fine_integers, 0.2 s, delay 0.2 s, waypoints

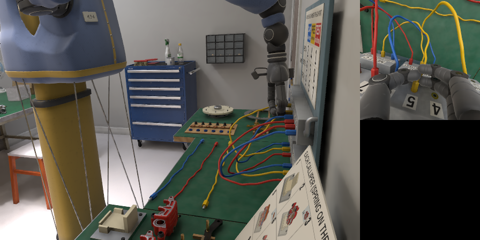R 929 -72 214, 10 -11 -99, -30 95 -13, 0, tips 0 -9 158, 15 4 159, -15 8 160. Base. Camera 1048 -1068 499, -42 86 -29, 90 43 -5
92863,-7154,21394,-4714,30191,-1832,0,0,-949,15829,1517,437,15868,-1517,823,16027,0,0,0

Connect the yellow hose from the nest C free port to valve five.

92705,-7238,21603,-4695,30196,-1776,0,0,-632,15599,1517,280,15783,-1517,274,15815,23,11,-2
